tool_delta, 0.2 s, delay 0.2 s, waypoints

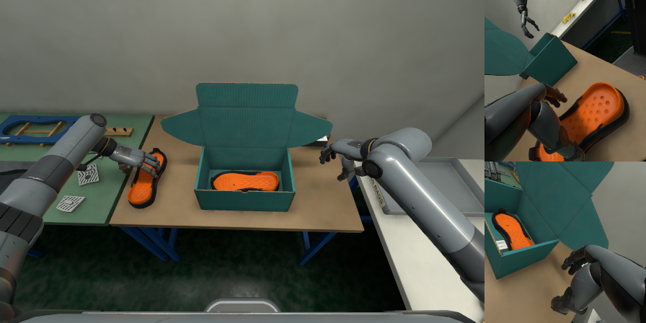R 284 519 381, -1 100 0, -40 -1 92, 56, tips 17 11 124, 27 83 125, 6 83 125, -16 84 121. L -382 641 449, -1 100 10, -100 -1 1, 92, tips 17 7 123, 28 -100 125, 6 -101 124, -17 -101 122. Base. Head 0 52. Camera 710, 0 79 62, 100 0 0

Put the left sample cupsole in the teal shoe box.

R500499499500500501501t500500500i500500500m500499500r500500500 L504500537500500499501t500500500i500499500m500500500r500500499 B500500500
